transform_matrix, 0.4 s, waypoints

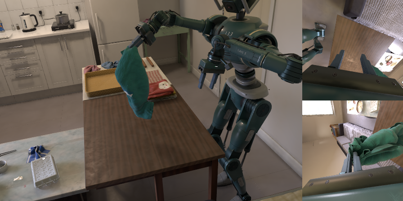R 627 52 1280, 82 27 -50, -45 -23 -86, 7. L 343 282 1118, 27 -6 -96, 96 11 27, 50. Base. Camera 800 1292 1656, -17 -86 -48, -97 24 -9
right matrix: 0.348 -0.451 0.822 0.627 -0.935 -0.228 0.271 0.052 0.065 -0.863 -0.501 1.280; gripper: 0.007
left matrix: -0.086 0.958 0.273 0.343 0.993 0.105 -0.058 0.282 -0.085 0.266 -0.960 1.118; gripper: 0.050
base: 0.000 0.000 0.000

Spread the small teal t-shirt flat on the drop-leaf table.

right matrix: 0.348 -0.450 0.823 0.627 -0.935 -0.227 0.271 0.052 0.065 -0.864 -0.500 1.294; gripper: 0.006
left matrix: -0.086 0.958 0.273 0.343 0.993 0.105 -0.058 0.282 -0.085 0.266 -0.960 1.133
